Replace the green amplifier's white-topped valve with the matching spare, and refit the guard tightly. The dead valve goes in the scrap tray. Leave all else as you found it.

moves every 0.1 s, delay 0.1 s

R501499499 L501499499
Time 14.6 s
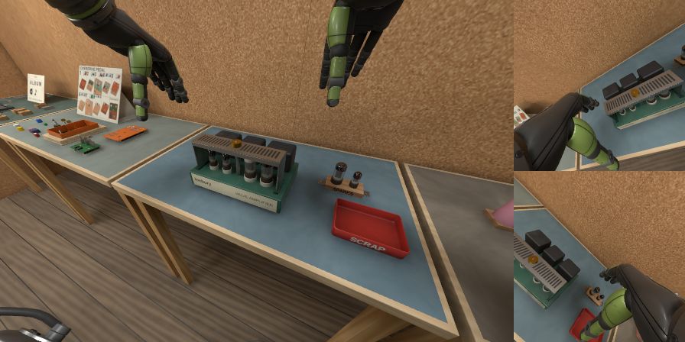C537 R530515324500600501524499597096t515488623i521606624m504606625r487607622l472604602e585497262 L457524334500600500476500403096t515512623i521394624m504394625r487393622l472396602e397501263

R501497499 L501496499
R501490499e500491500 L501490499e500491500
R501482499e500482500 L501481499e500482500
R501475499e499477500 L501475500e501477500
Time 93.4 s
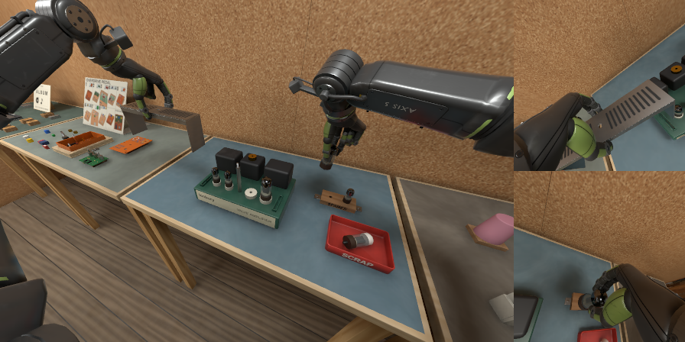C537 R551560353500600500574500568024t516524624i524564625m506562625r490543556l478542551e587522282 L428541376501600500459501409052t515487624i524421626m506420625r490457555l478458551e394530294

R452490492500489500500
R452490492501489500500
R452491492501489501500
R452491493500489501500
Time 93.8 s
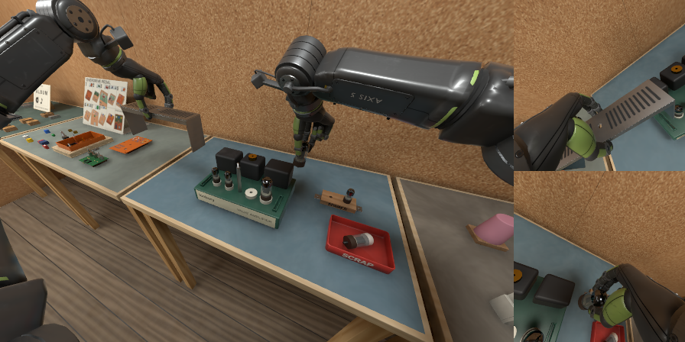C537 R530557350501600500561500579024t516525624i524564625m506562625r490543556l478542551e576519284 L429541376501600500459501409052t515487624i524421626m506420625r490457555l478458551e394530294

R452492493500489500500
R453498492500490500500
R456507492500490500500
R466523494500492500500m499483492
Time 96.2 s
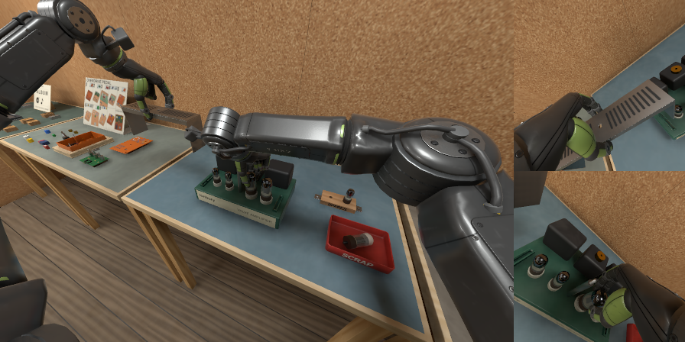C537 R497580346508600499540498592023t516525624i524564625m506562625r490543556l478542551e555531293 L429541376501600500459501409052t515487624i524421626m506420625r490457555l478458551e395530294

R501512499
R501513499i497485495m500485493
R500511498
R500513498
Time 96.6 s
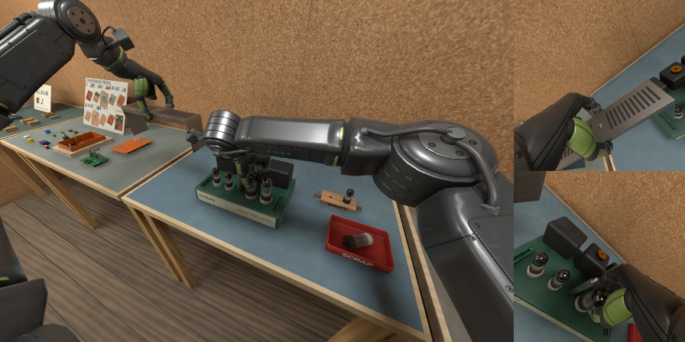C537 R497581347508600499540497591023t515524624i524563625m506562625r490543556l478542551e555532294 L429541377501600500459501409052t515487624i524421626m506420625r490457555l478458551e395530295

R500514498
R500516498
hold
Lt502486499i500507499
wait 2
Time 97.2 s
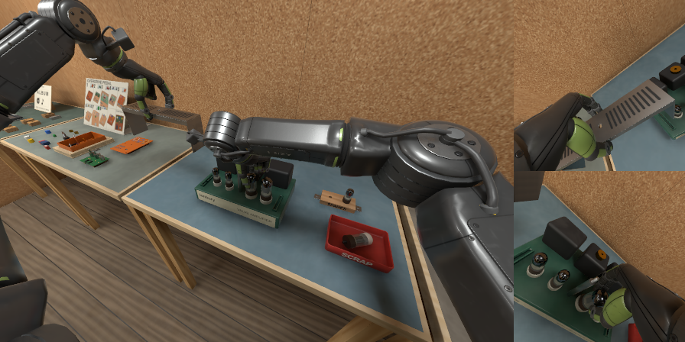C536 R497582347508600500541497591024t515524624i523563625m507562624r490543556l478542551e555532294 L429541377501600500459501409052t515487624i524421626m506420625r490457555l478458551e395530295

R500510498t501516496i499492498m499492497 Lt501482497i499510498m499508498
R501505498t500501500i500499500m500499500 Lt501481497
R501502499t500498500i500502500m500502500
R501499498t500496500i500504500m501504500 Lt501481497
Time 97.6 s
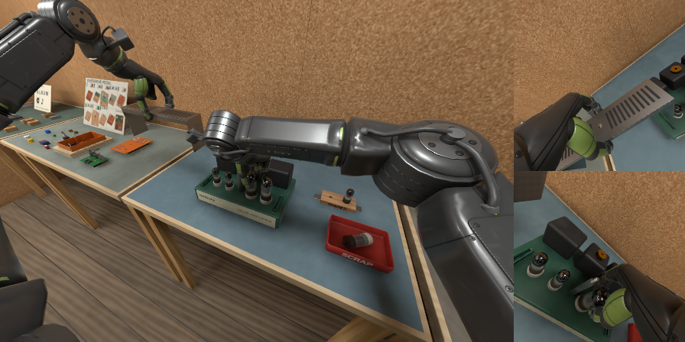C537 R497581347508600499541498591025t515523624i524564625m506563625r490543556l478542551e555532293 L429541377501600500459501409051t516487625i524421625m506421625r490457555l478458551e395530294

R501496498t500492500i500512500m500513500r500499502l500499501
R501493498t500487500i500515500m500518500r500499504l501497503
R501490498t500493500m500513500l500499504
R501485498t500498500r500499507l500499503 L502498497
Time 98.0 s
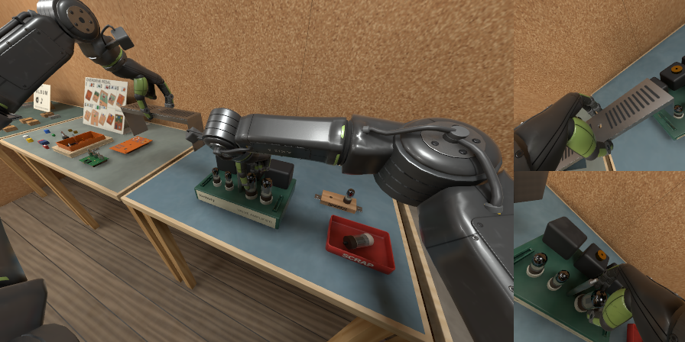C537 R497581346508600498540498592045t515515624i524575625m507575625r490542558l478541552e555531293 L429541376501600500459501409051t516487625i524421625m506421625r490457555l478458551e395530294

R502476498r500499505l500501504 L510498494
R506471496r500499505l501499504 L519498491
R520474487501500501500r500500502l501499504 L530498486
R534480479 L538498482
